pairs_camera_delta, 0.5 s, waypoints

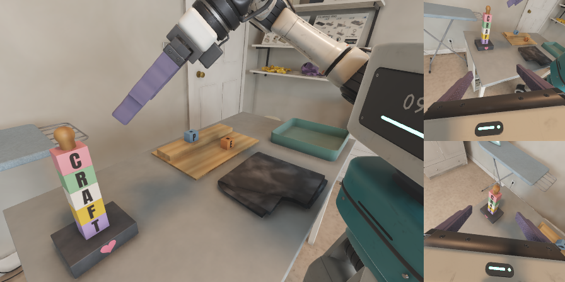R -126 -70 359, -71 63 31, 0 -44 90, 128. L -21 211 28, -28 8 96, 82 -50 29, 128. Base. Camera 1254, 2 -90 -44

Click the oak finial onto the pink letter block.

done
